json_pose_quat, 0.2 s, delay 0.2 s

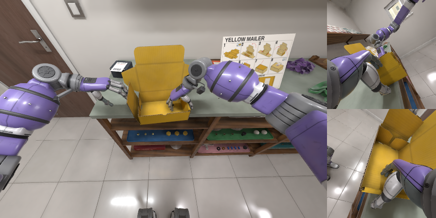R 523 -88 891, -5 -28 -96, 17 94 -28, 86, tips 15 -7 123, 21 93 126, 4 95 125, -12 92 122. L 494 199 978, 8 -46 -88, -14 87 -47, 70, tips 15 -4 125, 21 -89 126, 4 -89 125, -13 -90 122. Base. Head 0 50. Camera 159 0 1316, 64 0 -77, 0 -100 0
{"right": {"position": [0.523, -0.088, 0.891], "rotation": [0.012, -0.090, -0.986, 0.143], "gripper": 0.086, "thumb": [0.015, -0.007, 0.123], "index": [0.021, 0.093, 0.126], "middle": [0.004, 0.095, 0.125], "ring": [-0.012, 0.092, 0.122]}, "left": {"position": [0.494, 0.199, 0.978], "rotation": [0.020, -0.078, 0.967, -0.240], "gripper": 0.070, "thumb": [0.015, -0.004, 0.125], "index": [0.021, -0.089, 0.126], "middle": [0.004, -0.089, 0.125], "ring": [-0.013, -0.090, 0.122]}, "base": [0.000, 0.000, 0.000], "head": [0.000, 0.874]}

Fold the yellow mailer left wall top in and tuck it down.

{"right": {"position": [0.521, -0.089, 0.880], "rotation": [0.014, -0.089, -0.984, 0.156], "gripper": 0.085, "thumb": [0.016, -0.002, 0.124], "index": [0.021, 0.098, 0.125], "middle": [0.004, 0.096, 0.125]}, "left": {"position": [0.502, 0.154, 0.986], "rotation": [0.016, -0.078, 0.971, -0.226], "thumb": [0.015, -0.006, 0.125], "ring": [-0.013, -0.089, 0.122]}}
